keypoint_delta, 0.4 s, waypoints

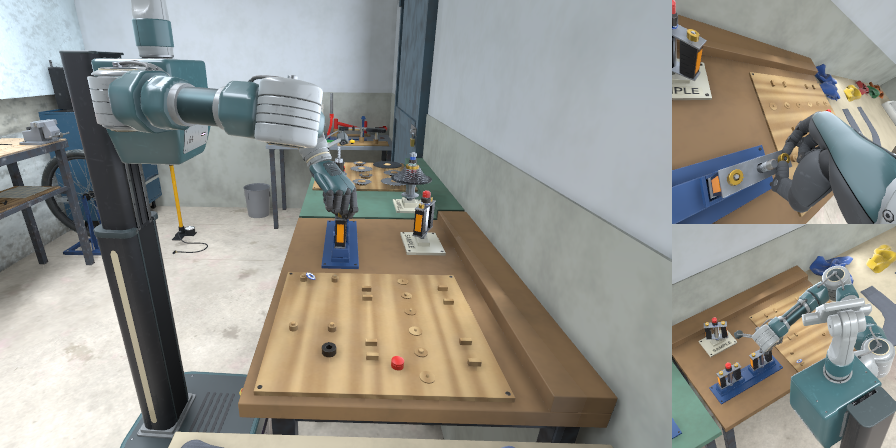R 12 335 843, 0 100 -1, 67 -1 -75, 2, tips 18 35 106, 18 58 108, 7 45 62, -10 43 56, -22 42 50. Base. Camera 440, 0 38 92, 100 -1 0

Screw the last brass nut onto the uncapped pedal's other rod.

R501499499499501493499501507t500500499i500500500m500500500r500499500l501500500 B500500500
